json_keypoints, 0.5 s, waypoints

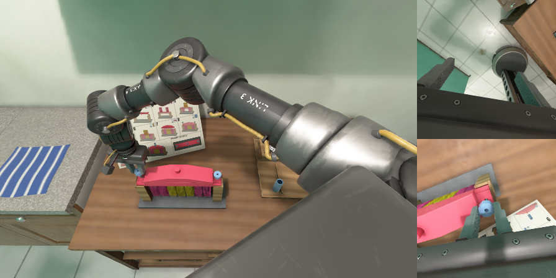R 559 -4 205, 0 0 -100, 60 80 0, 25. L 420 474 477, 0 0 -100, 0 -100 0, 110. Base. Head -30 50. Camera 117 -38 810, 56 -32 -77, -50 -87 0
{"right": {"points": [559.0, -4.3, 325.0, 545.0, -22.5, 205.1, 572.3, 13.6, 205.0]}, "left": {"points": [420.0, 473.7, 597.5, 420.0, 408.6, 477.6, 420.0, 538.6, 477.4]}, "base": [0.0, 0.0, 0.000], "head": [-0.523, 0.872]}

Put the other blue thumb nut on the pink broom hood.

{"right": {"points": [558.7, -3.6, 315.0, 552.4, -11.7, 195.1, 564.5, 4.3, 195.0]}, "left": {"points": [419.8, 473.6, 597.6, 419.8, 408.4, 477.7, 419.7, 538.4, 477.5]}, "base": [-0.1, 0.0, 0.000]}
